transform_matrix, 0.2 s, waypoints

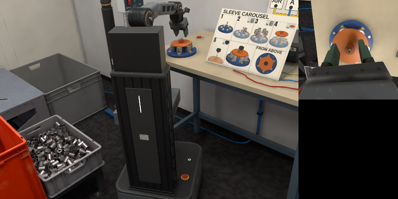R 385 -85 967, 41 -11 -90, -25 -97 0, 50. Base. Camera -1342 -443 1543, 82 29 -50, 28 -96 -9
matrix: 0.876 -0.250 0.412 0.385 -0.226 -0.968 -0.108 -0.085 0.426 0.001 -0.905 0.967; gripper: 0.050
base: 0.000 0.000 0.000

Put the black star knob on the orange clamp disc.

matrix: 0.897 -0.201 0.394 0.396 -0.156 -0.977 -0.142 -0.098 0.414 0.066 -0.908 0.997
